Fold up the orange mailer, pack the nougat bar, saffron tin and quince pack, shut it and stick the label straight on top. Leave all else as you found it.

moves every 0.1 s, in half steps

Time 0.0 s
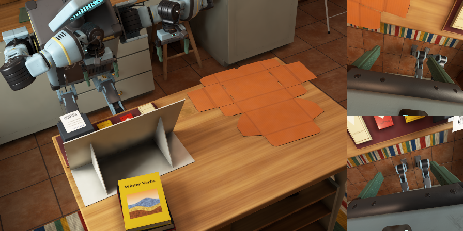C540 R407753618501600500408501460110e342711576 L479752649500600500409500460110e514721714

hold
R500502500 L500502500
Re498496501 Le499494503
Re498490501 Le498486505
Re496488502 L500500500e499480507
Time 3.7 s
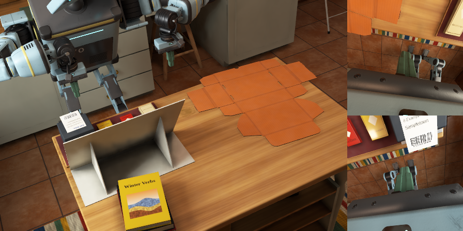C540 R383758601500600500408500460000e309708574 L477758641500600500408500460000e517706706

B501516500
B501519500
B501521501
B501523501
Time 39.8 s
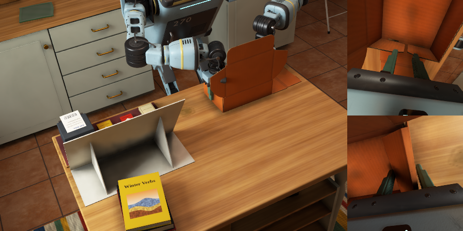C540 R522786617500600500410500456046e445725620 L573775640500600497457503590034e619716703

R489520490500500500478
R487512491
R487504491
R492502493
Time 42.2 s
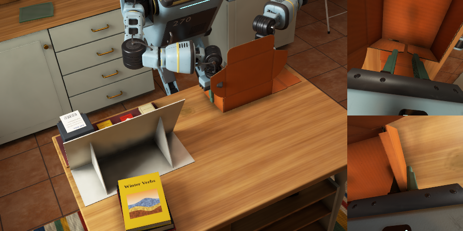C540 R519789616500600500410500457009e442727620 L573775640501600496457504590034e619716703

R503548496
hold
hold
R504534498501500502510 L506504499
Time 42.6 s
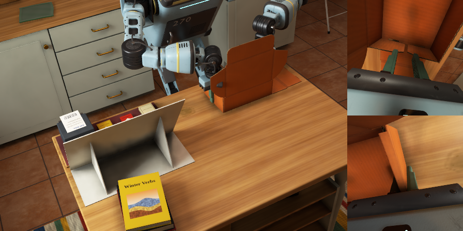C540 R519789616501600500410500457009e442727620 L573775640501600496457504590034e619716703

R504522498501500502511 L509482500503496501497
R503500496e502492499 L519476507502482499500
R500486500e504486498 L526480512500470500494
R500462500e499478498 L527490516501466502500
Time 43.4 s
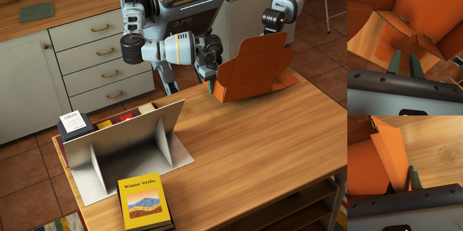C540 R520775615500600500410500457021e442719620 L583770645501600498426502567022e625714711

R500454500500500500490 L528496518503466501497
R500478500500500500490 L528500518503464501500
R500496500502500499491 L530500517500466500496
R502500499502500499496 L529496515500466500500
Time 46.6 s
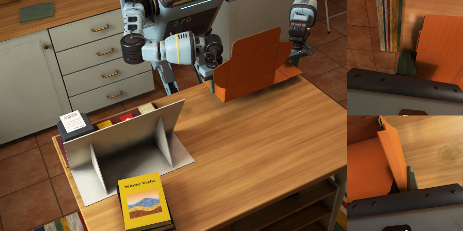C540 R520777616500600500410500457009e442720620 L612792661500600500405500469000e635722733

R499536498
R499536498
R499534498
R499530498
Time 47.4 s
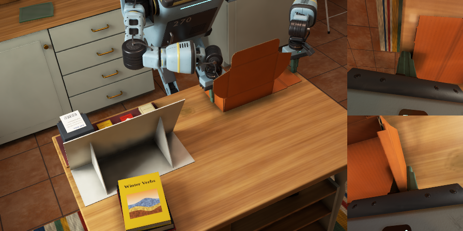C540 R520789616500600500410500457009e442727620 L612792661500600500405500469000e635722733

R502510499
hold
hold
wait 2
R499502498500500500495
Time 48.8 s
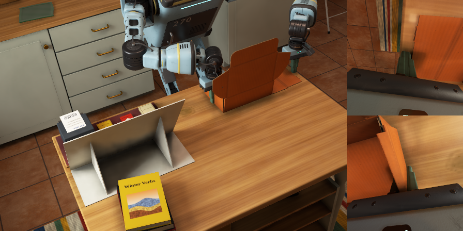C540 R520790616500600500410500457009e442727620 L612792661500600500405500469000e635722733

R502500499500500500497
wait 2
R501508497
R501514497
R499520498e500502500
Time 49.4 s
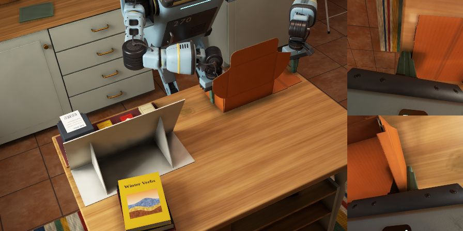C540 R520790616500600500410500457009e442728620 L612792661500600500405500469000e635722733

R499528498
R499534498 L500514500
R499540498
hold
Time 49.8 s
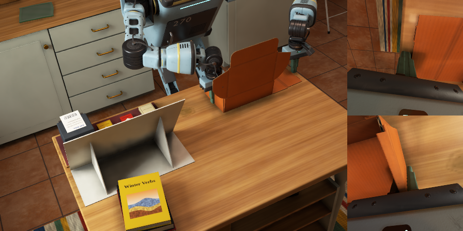C540 R520790616501600500410500457009e443727620 L612792661500600499405500469000e635722733

R499538498501500502505
hold
hold
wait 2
R500526500503500501508
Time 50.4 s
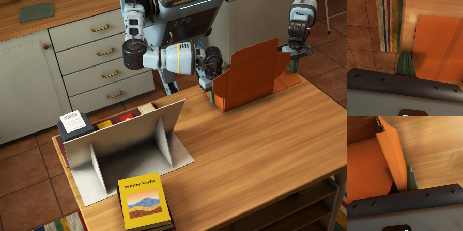C540 R520790616501600499410500457009e443727620 L612792661500600499405500469000e635722733

R500520500500500500500
R500516500489500496500
R499516498477500489500
R500514500468500484500
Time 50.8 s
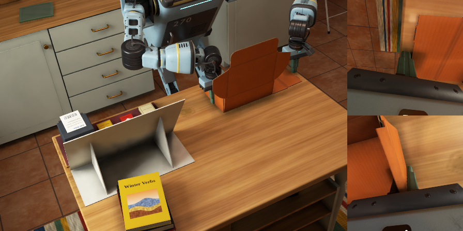C540 R520790616504600492410500457009e440727620 L612792661500600500405500469000e635722733

R499514498469500486500
R503512492473500489500
R506510484474500488500e489500501
R509508478471500485500
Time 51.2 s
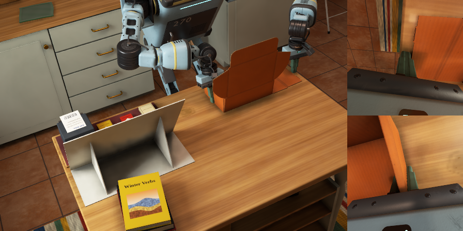C540 R520789615513596474410500457009e437726620 L612792661500600499405500469000e635722733

R510510475469500486500
R507520481478500491500
R503528488486502493500
R500530491
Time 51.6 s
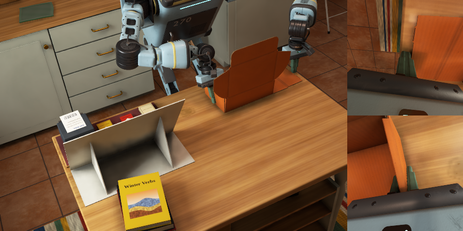C540 R521789613518592465410501456010e436727620 L612792661500600499405500469000e635722733

hold
hold
hold
hold
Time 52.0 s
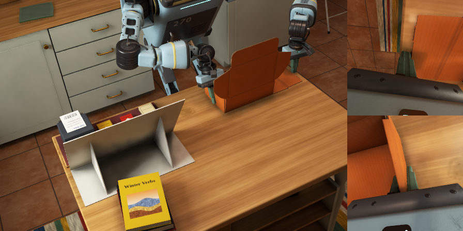C540 R522789613518592465410501456009e436727620 L612792661500600499405500469000e635722733

R499528494
hold
hold
hold
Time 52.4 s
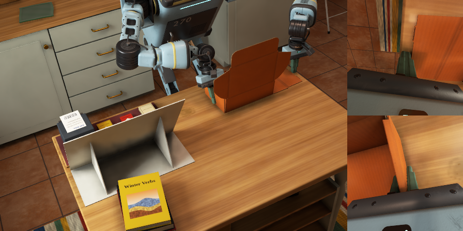C540 R522789613518592464410501457009e436727620 L612792661500600499405500469000e635722733

hold
hold
hold
hold
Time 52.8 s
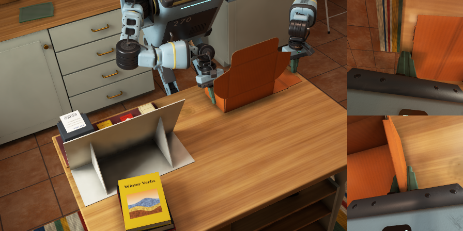C540 R522789613518592464410501457009e436727620 L612792661500600499405500469000e635722733

hold
hold
hold
hold
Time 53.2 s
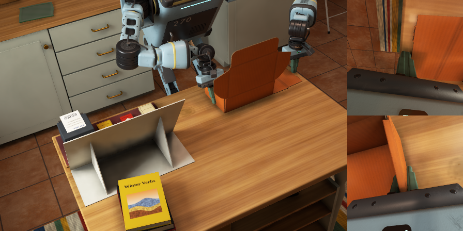C540 R522789613518592464410501457009e436727620 L612792661500600499405500469000e635722733

hold
hold
hold
R497528495490500498504
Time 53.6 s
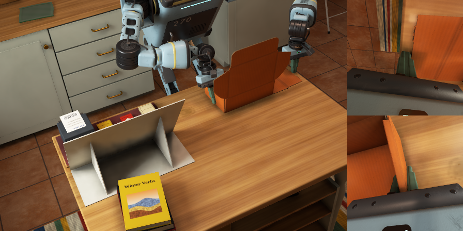C540 R522789613518592464410501457009e436727620 L612792661500600499405500469000e635722733

hold
hold
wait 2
R499530494489500496507
R499534494488500494500
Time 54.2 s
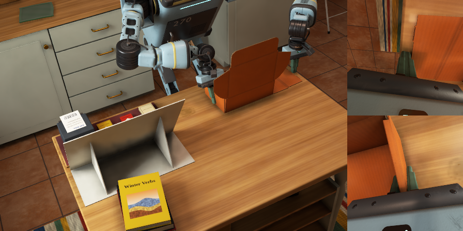C540 R522789612518591464410501456009e436727620 L612792661500600499405500469000e635722733

hold
R499534494489500496507
hold
hold
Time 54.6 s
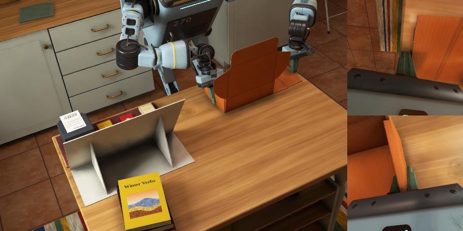C540 R522789612518591463410501456010e436727620 L612792661500600499405500469000e635722733

hold
hold
hold
hold
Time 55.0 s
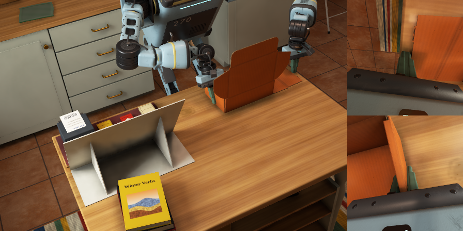C540 R522789612518591463410501456010e436727620 L612792661500600499405500469000e635722733

hold
hold
hold
hold
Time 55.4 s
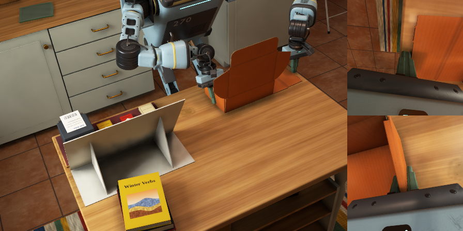C540 R522789612519591463410501456010e436727620 L612792661500600499405500469000e635722733

hold
R499534494489500496511
hold
hold
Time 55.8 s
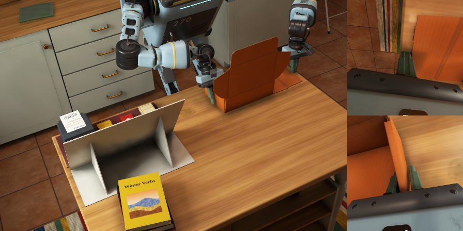C540 R522788612519591462410501456021e436727620 L612792661500600499405500469000e635722733

hold
hold
hold
hold
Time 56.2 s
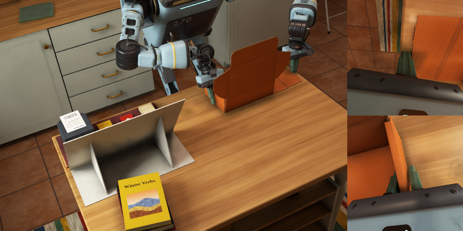C540 R522788612520590462410501456021e436727620 L612792661500600499405500469000e635722733

hold
R498506496502500504500
R498478496511500508500
R501452497518500509500
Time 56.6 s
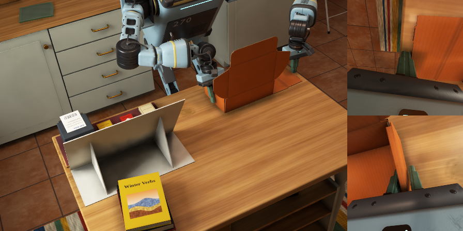C540 R522785612515594469410500456021e436726620 L612792661500600500405500469000e635722733

R499444507526500512500e512460497
R497444508529500515500
R497446508530500517500
R499452507529500515500
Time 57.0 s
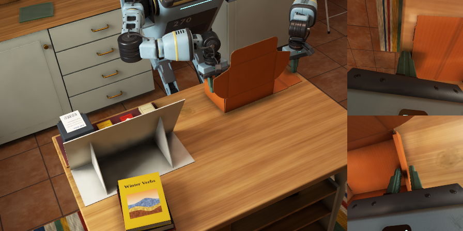C540 R521773614504599491410500456021e440718620 L612792661500600500405500469000e635722733

R500458504526500512500
R501474502515498508500
hold
R502502499500500500500
R501504497500500500486
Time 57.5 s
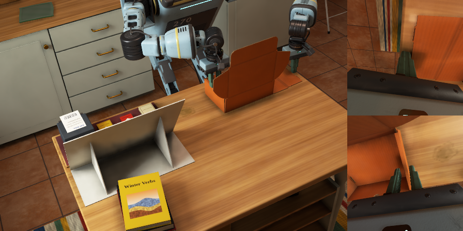C540 R521768615500600500410500456021e443716620 L612792661500600500405500469000e635722733

hold
hold
hold
hold
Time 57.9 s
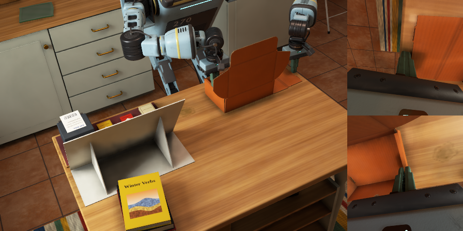C540 R520768614500600500410500456003e443716620 L612792661500600500405500469000e635722733

R502510499
R503520501
R503526501
R503526501
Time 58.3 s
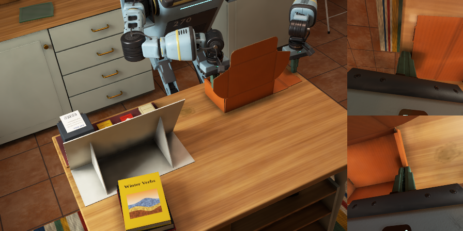C540 R521771615500600500410500455003e443718620 L612792661500600500405500469000e635722733

R502526499
R502534499
R502534499
hold
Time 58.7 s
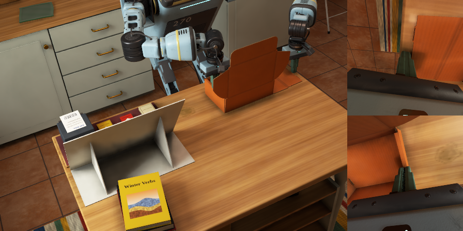C540 R521771615500600499410500456004e444718620 L612792661500600499405500469000e635722733

hold
R502530499 L494512496
R502524499 L488508493500498500500
R502520499e500502500 L487506491487498495500
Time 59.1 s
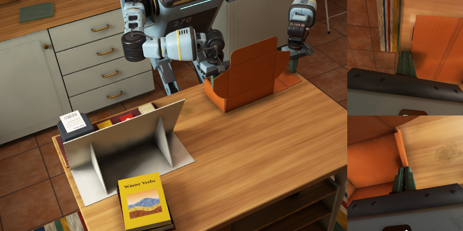C540 R521771615499600499410499456004e444718620 L611792660502600498405501468000e635722732

R502518499 L492504493473500489500
L497504495466500485500
L498502496466500485500
L497500495469498486500
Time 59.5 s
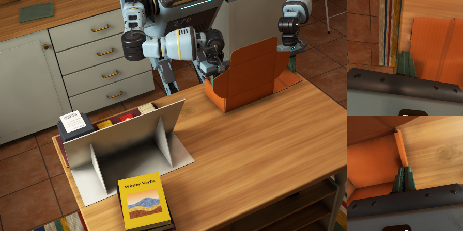C540 R521771615500600499410499455004e444717620 L611791660513596474406504467000e637723741

L497498495473494491500
L497494495480482500500
L496486495489474510500
L493472494494478510500
